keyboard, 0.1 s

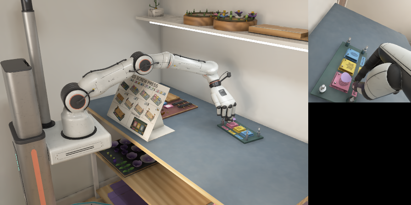R 400 737 1522, 12 99 9, 36 4 -93, 0, tips 21 58 176, 23 78 178, 9 64 89, -14 60 80, -31 60 72. Base. Camera 799, 0 38 92, 100 1 0

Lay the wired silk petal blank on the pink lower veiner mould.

> f4 q1
